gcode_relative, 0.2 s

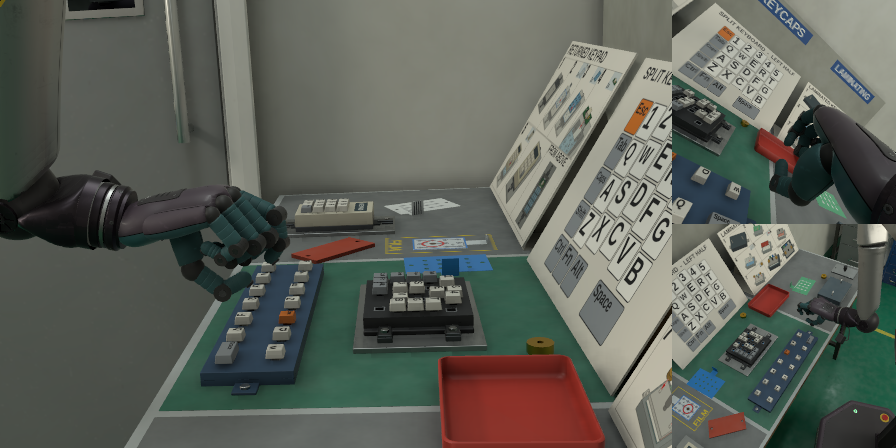R 411 -211 104, 61 -18 -77, 74 -22 63, 9, tips 17 29 106, 18 64 107, 6 43 74, -10 40 66, -21 39 60. Base. Camera 315 -970 341, 21 95 -24, 97 -23 -5

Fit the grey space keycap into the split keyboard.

G91 G1 X-7.9 Y7.3 Z-7.9 A1.9 B7.2 C0.1 S9.5
